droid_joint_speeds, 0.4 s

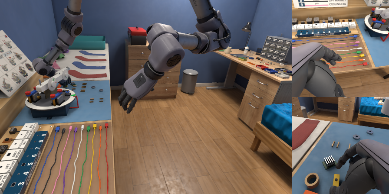R joints -14 29 50 33 -85 -143, -7 -568 34, -33 -40 -85, -67 74 -8, 23, tips 15 20 124, 23 72 126, 5 44 74, -11 40 65, -27 37 59. L joints -35 26 138 51 -86 0, 180 211 269, -53 -26 -81, -77 55 32, 96, tips 15 12 123, 26 -105 124, 5 -106 125, -16 -106 122, -40 -102 103. Torso joints 772. Base. Camera 654 558 568, -74 -48 -46, -57 82 5

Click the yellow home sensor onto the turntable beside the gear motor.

[-0.22, 0.10, 0.40, 0.14, -0.15, 0.15, 0.76, 0.000, 0.000, 0.000, 0.000, 0.000, 0.000, 0.000, 0.000, 0.000, 0.000, 0.000, 0.000, 0.000, 0.000, 0.000, 0.00, 0.00, 0.00, 0.00, 0.00, 0.00, 0.00, 0.000, 0.000, 0.000, 0.000, 0.000, 0.000, 0.000, 0.000, 0.000, 0.000, 0.000, 0.000, 0.000, 0.000, 0.000, 0.000, 0.000, 0.000, 0.000]
